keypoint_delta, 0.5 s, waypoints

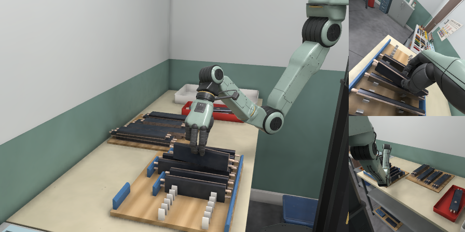R 102 476 1036, -2 100 1, -40 0 -92, 10, tips 20 42 148, 30 72 150, 8 72 150, -13 51 67. Base. Camera 1443, 1 33 94, 100 -2 0

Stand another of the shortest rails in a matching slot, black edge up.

R482500432496500489509500507t501518494i498489496m500490496r500499501 B500500500
